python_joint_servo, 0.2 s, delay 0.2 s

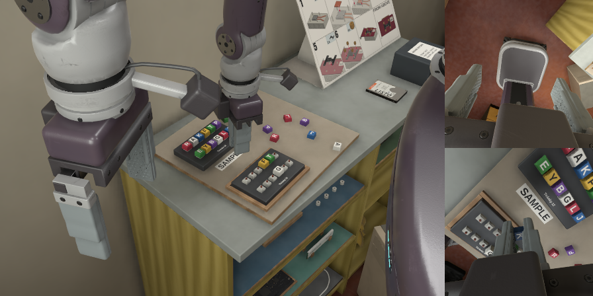R joints 22 54 26 92 2 8 -62, 399 -327 72, 0 0 -100, 61 -79 0, 14. L joints -17 15 18 107 0 40 17, 404 86 328, 0 0 -100, 0 -100 0, 94. Torso joints 733. Camera 203 377 686, 24 -72 -65, -96 -30 -2
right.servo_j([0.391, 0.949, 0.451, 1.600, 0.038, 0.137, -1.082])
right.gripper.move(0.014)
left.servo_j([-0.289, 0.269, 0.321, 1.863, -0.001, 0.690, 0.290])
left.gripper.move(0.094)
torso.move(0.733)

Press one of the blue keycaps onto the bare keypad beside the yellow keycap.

right.servo_j([0.373, 0.879, 0.578, 1.674, 0.052, 0.016, -1.581])
right.gripper.move(0.000)
left.servo_j([-0.289, 0.264, 0.324, 1.860, -0.001, 0.695, 0.290])
torso.move(0.731)
